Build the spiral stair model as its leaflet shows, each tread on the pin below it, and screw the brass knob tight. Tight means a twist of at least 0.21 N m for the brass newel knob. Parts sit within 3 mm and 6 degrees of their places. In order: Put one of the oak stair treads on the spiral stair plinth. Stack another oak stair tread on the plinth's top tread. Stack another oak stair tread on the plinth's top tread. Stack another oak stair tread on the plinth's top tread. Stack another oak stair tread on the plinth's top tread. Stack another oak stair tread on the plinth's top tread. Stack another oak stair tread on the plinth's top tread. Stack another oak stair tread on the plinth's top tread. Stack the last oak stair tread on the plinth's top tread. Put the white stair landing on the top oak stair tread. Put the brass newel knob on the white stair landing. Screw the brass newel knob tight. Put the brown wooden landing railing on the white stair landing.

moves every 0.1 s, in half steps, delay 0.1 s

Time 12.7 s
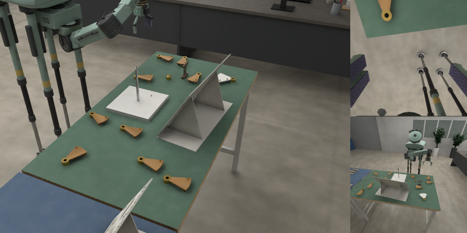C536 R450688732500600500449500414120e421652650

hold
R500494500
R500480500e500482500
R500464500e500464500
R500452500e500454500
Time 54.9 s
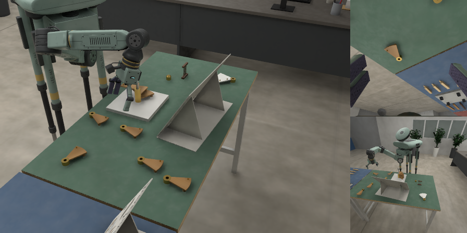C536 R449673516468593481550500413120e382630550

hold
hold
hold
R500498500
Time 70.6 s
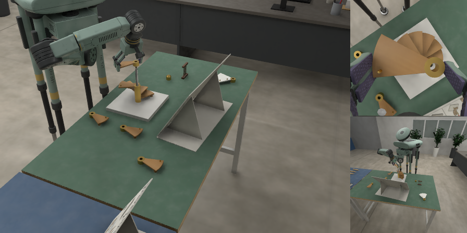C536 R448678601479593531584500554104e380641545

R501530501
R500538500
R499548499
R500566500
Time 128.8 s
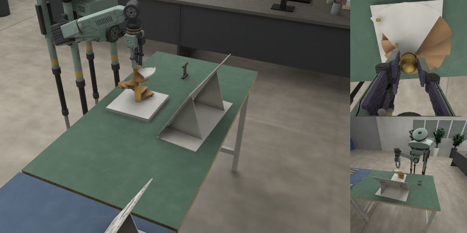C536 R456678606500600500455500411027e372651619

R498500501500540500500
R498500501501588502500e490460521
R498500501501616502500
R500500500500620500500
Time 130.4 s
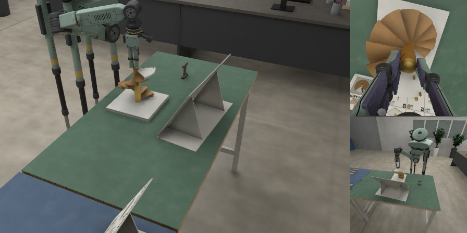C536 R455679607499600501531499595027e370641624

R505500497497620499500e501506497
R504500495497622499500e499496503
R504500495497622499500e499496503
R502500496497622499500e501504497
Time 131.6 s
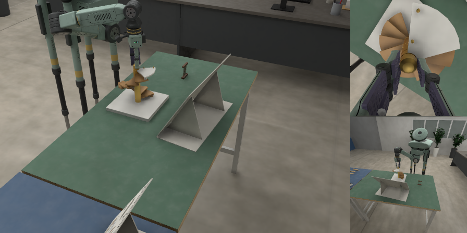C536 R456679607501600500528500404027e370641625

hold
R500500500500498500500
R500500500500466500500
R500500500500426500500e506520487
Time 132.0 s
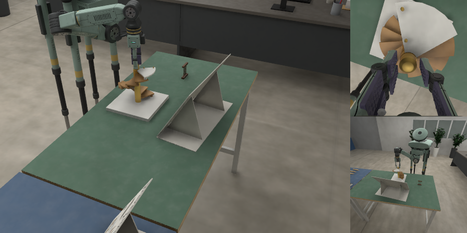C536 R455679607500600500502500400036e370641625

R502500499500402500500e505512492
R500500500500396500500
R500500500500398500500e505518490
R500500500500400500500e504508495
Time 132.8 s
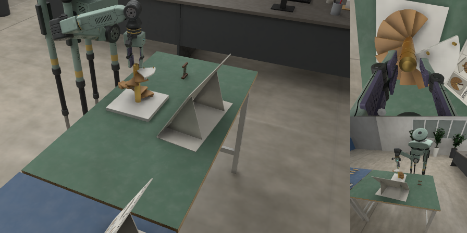C536 R455679606500600500599500483036e371646622

R500500500500400500500e498492504
R500500500500400500500e498498501
R500500500500434500500
R500500500500470500500
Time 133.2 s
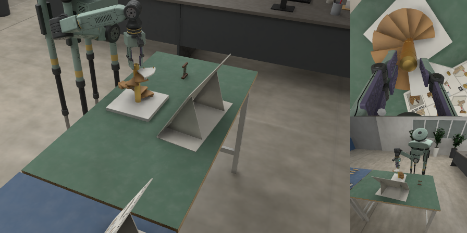C536 R455679606500600500585500553036e371645622

R500500500
hold
R500500500500500500480
hold
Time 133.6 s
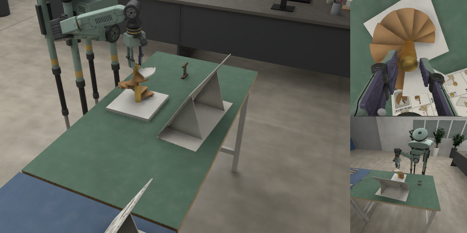C536 R455679606500600500577500564036e371646621

hold
hold
R500500500
hold
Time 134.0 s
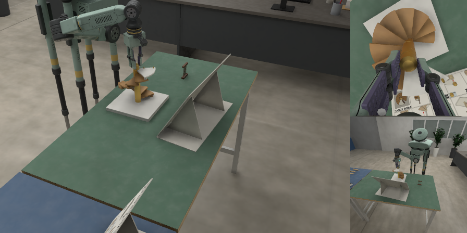C536 R456679607500600500577500564027e371646621

R500500500500504500500
R500500500500534500500
R500500500500574500500
R500500500500594500500
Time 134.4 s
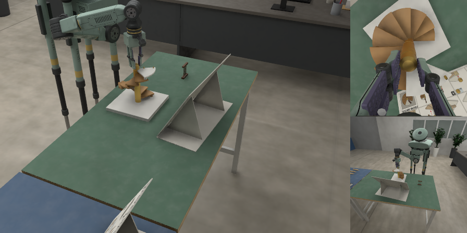C536 R455679606500600500587500550027e371645622

R500500500500602500500e497484509
R500500500500602500500e500500500
R501500502500600500500e501504497
R501500502500602500500e500498500
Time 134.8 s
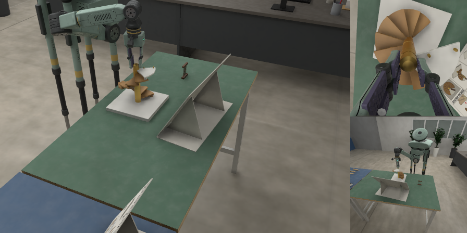C536 R455679606500600500598500478027e370641624

R503500501500600500500e500500500
R503500501500602500500e501498502
R503500501500602500500e501496502
R502500499502600499500e498498501
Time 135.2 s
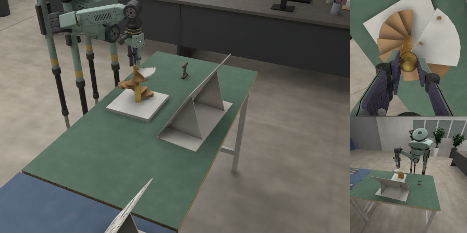C536 R455679607500600500557500418027e370641625

R502500499502600499500e498498501
R502500499500568500500
R502500499500530500500e500500500
hold
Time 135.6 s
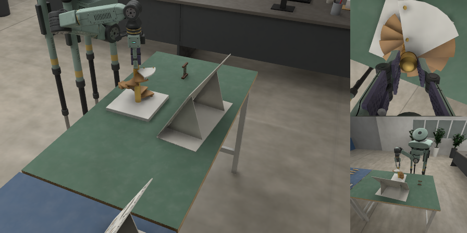C536 R455679607499600500504500400027e370640625

R500500500500498500500
hold
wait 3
R500500500500498500519
hold
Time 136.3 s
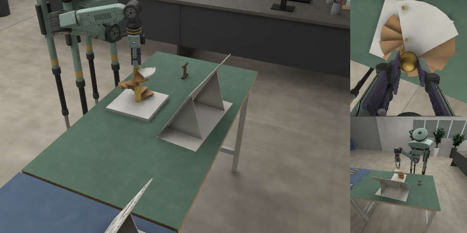C536 R455679607500600500503500400027e370640625

hold
hold
hold
hold
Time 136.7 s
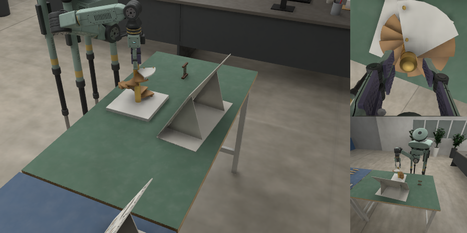C536 R455679607500600500504500400046e370640625

R502494499
R503482501500498500500e507502496
R514470507500494500500e519496493
R534462519500486500500
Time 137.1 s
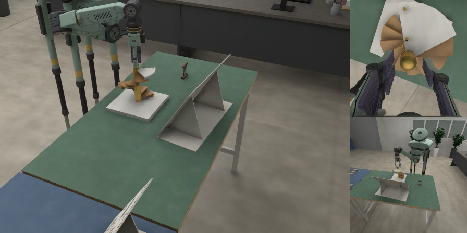C536 R456676607500600500505500400046e370640625

R557468532500476500490
R580488551500466500500
R596512567500460500500
R595530577500456500500e585508476
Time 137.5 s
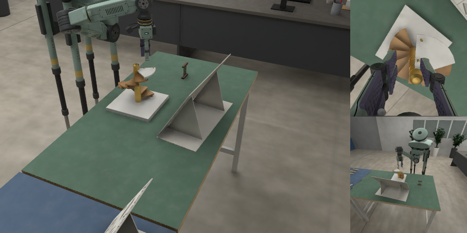C536 R469672615499600500525500403036e381637622

R591540586500454500500e587516477
R583546592502456499500e583518482
R579550597501458497500e584516486
R573552598501458497500e584518491
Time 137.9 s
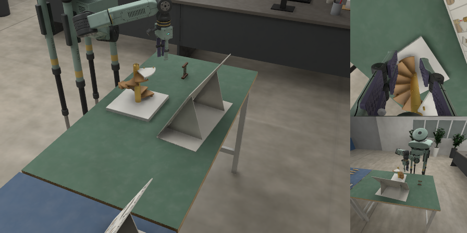C536 R488680634499600500554501416036e400639618

R566556602502460499500e588518496
R561558601502462499500e589520502
R558556601501462497500e590520506
R557560603501462497500e594522513
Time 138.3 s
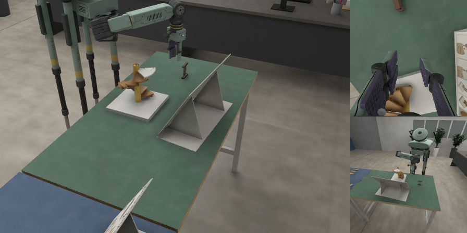C536 R502692655499600500577501436036e419642617

R550558596502466499500e589524516
R541554585502470499500e579526518
R531544566501476497500
R519534540501486497500
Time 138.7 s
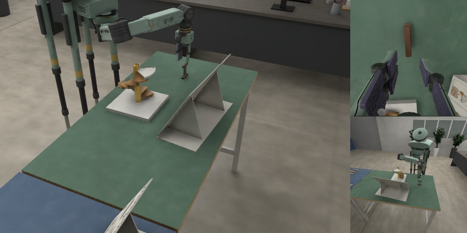C536 R512704675499600500590501456036e438647620

R510520520500494500500
R504510507
hold
R499500498502500499500
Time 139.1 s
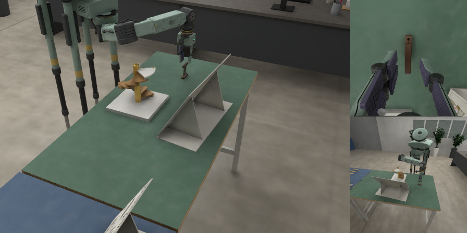C536 R514708679499600500592500460036e444649622

hold
R500504500
R499512498
R497524499
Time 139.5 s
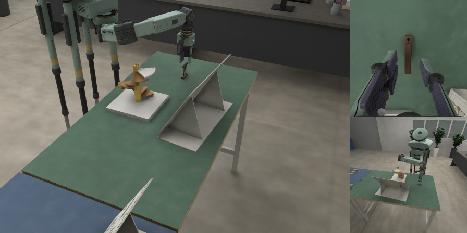C536 R514708679500600500592500460036e443649622

R499536498
R500538500
R500532500
R500520500499500498464
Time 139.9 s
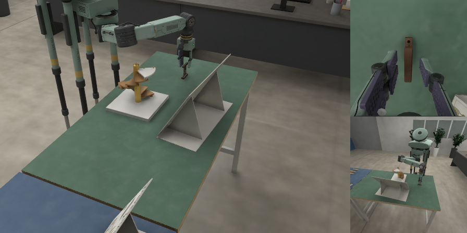C536 R514715678500600500592501460036e444652621

R500508500
hold
hold
hold
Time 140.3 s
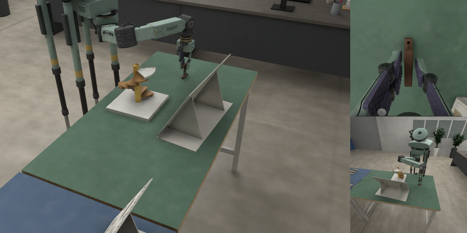C536 R514717678500600500592500460017e444653621

hold
hold
hold
R497494499
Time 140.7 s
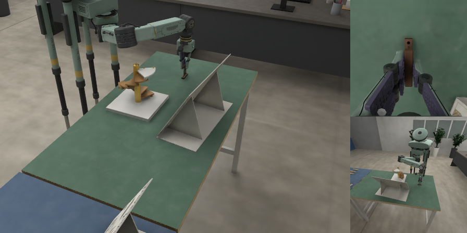C536 R514717678500600500592500460010e444653621

R495478496500502500500
R484458486500506500500
R464434471500510500500
R445418452501514502500e426470481
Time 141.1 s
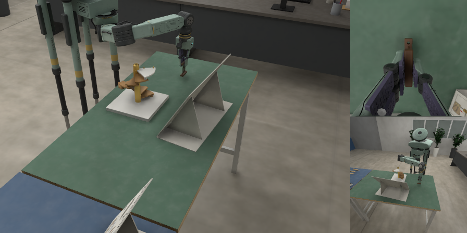C536 R511711676501600500591499458010e441651621

R431410437501520502500e407470481
R423410426501526502500e393468486
R421414422499528503500e392472491
R423416414499532503500e394476497
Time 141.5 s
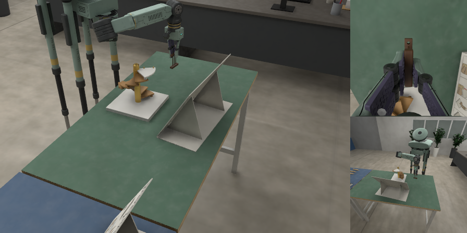C536 R496692663501600500583499444010e422644617

R425418406499536503500e396478505
R432424401499540503500e408480512
R436426394499546503500e415478516
R445434388501550502500e431478518
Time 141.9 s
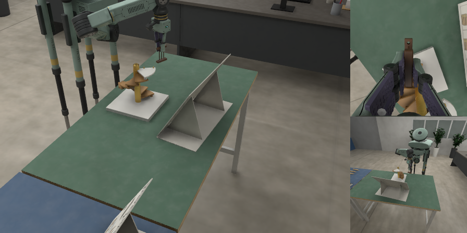C536 R481675643501600500564500424010e400639618

R452438378498554501500e446478520
R462450382498554501500
R472468397498552501500
R481484415498544501500
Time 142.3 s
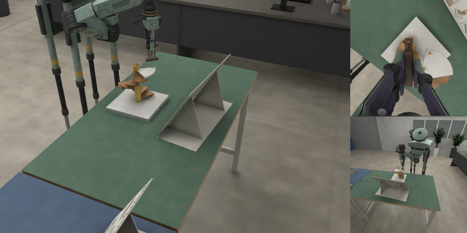C536 R473664622501600501536501407010e388635621

R490502447498526501500
R495510470498514501500
R500508488
hold
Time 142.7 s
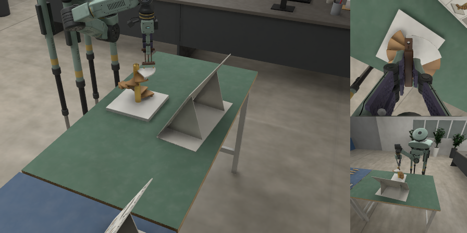C536 R470663608500600500514500401010e386634623

hold
R500506500499500498500
R500512500
R500516500500502500500
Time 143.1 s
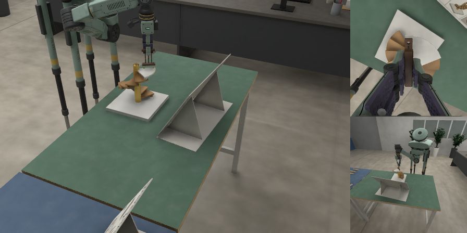C536 R470664608501600500514500401010e386634622

R500518500
R500516500
R500514500
hold
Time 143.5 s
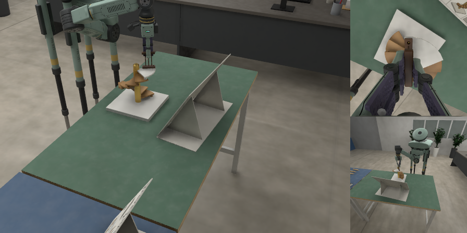C536 R470668608500600500513500401010e385635622

hold
R500502500500500500527
hold
hold
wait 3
